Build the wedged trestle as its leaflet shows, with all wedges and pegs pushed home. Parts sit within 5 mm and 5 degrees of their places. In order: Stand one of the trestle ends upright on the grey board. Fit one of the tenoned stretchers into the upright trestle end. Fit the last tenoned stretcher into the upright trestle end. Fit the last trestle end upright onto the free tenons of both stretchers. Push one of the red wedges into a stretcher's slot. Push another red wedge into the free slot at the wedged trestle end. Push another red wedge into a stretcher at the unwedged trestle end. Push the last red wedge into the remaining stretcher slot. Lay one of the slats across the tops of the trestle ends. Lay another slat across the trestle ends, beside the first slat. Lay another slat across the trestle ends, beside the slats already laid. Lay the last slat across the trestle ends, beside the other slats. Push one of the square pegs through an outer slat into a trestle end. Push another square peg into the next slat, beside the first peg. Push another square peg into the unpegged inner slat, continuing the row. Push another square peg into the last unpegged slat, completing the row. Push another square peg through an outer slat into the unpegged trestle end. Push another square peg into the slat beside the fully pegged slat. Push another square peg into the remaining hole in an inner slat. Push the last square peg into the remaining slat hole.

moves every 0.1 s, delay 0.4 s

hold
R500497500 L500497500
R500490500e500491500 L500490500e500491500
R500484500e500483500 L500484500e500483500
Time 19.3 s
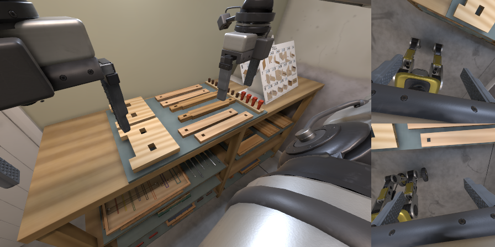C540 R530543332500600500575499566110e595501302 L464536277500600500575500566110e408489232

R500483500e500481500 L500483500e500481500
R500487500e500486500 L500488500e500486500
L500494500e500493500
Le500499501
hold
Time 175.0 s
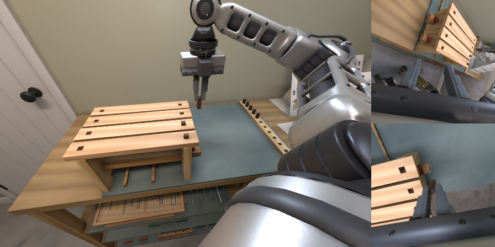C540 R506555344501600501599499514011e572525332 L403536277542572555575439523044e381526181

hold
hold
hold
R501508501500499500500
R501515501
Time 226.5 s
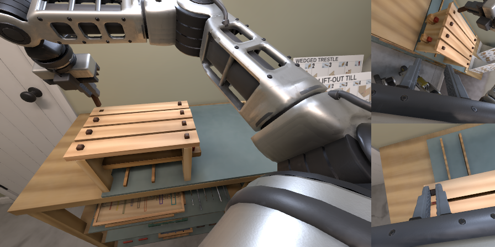C540 R427553344492587549599501514011e503508328 L403536277542572555575438523044e381527182

R501517501
R501515500
R500508500
R500503500
hold
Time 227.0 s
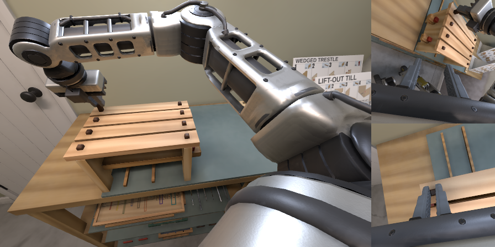C540 R428563344489587549599504514011e505513330 L403536277542572555575438523044e381527182

hold
hold
hold
hold
R500503500500500500512
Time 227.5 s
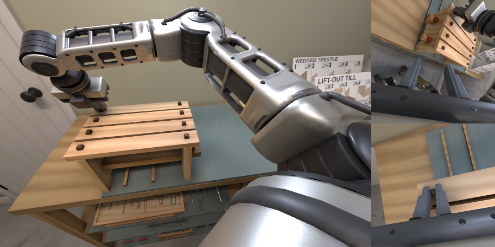C540 R428565344489586549599504514011e505514331 L403536277542572555575438523044e381527182

hold
hold
R501503500499500499500
R501501500
R501491500e500493498
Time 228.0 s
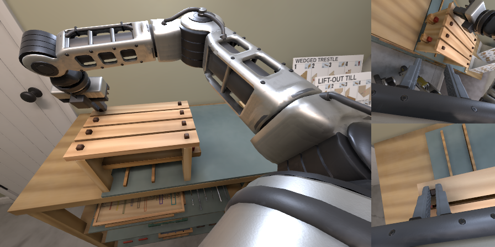C540 R428565344489586550599505514022e505514331 L403536277542572555575438523044e381527182

R503478499500500500511e503486497
R512470489500500500500e510482499
R522471479500500500523e517484502
R529478472e520485503
R533485469500501500504e521487503
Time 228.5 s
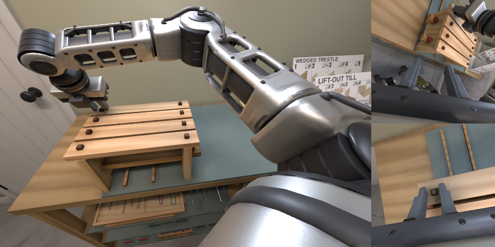C540 R428562344490586549599504514023e505511330 L403536277542572555575438523044e381527181

R534489468e520488502
R531491470499500499500e517490501
R520495481
hold
hold
